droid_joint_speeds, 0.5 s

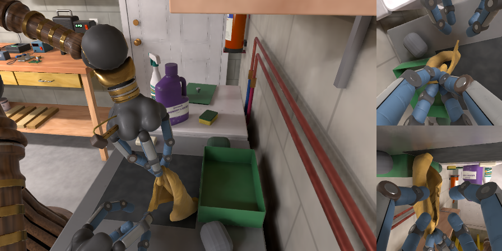R joints -14 79 128 67 134 109 -7, 796 -138 116, 20 94 -27, -65 33 69, 51, tips 0 -35 179, 35 0 179, 0 36 178, -35 0 179. L joints 8 65 -62 78 44 -99 90, 826 -58 231, 29 -1 -96, -78 -57 -24, 0, tips 0 7 180, 13 3 181, -1 -12 181, -10 -2 182. Torso joints 433. Base. Camera 1006 -459 610, -21 82 -52, 97 25 0

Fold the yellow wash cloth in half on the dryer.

[-0.07, 0.01, 0.05, -0.08, 0.01, -0.09, 0.04, 0.73, 0.000, 0.000, 0.000, 0.000, 0.000, 0.000, 0.000, 0.000, 0.000, 0.000, 0.000, 0.000, 0.00, 0.00, 0.00, 0.00, 0.00, 0.00, 0.00, 1.00, 0.000, 0.000, 0.000, 0.000, 0.000, 0.000, 0.000, 0.000, 0.000, 0.000, 0.000, 0.000, 0.000, 0.000, 0.000, 0.000]
